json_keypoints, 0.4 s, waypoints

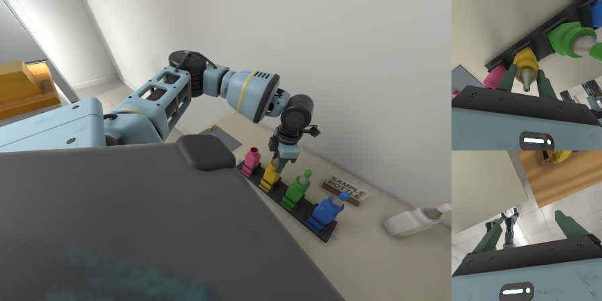R 352 -363 251, 0 -1 -100, 0 -100 1, 110. L 461 256 142, 0 0 -100, -56 -83 0, 42. Base. Head 58 47. Camera 133 68 559, 36 59 -73, 85 -52 0
{"right": {"points": [351.8, -362.3, 370.9, 352.1, -298.0, 250.6, 352.2, -427.9, 251.3]}, "left": {"points": [460.6, 256.0, 261.7, 443.8, 230.5, 141.6, 478.1, 281.9, 141.8]}, "base": [0.0, 0.0, 0.000], "head": [1.020, 0.812]}

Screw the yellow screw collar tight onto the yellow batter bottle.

{"right": {"points": [351.8, -362.3, 371.1, 352.2, -298.0, 250.7, 352.2, -428.0, 251.5]}, "left": {"points": [460.4, 256.1, 260.7, 450.2, 222.2, 140.5, 470.2, 291.1, 140.9]}, "base": [0.1, 0.0, 0.000]}
